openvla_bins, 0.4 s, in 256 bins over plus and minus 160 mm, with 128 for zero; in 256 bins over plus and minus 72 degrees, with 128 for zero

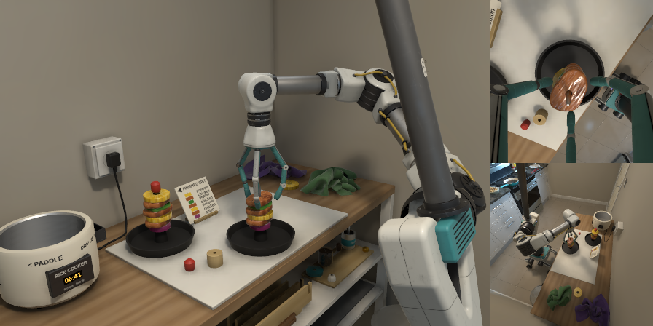R 43 94 1170, 4 95 30, 75 17 -64, 74, tips 0 -43 200, 37 22 200, -38 21 200. Base. Camera 1411, -4 -95 -31

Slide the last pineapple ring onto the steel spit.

129 119 126 128 128 128 114 128 128 128 128 128 128 128 128 128 128 128 128
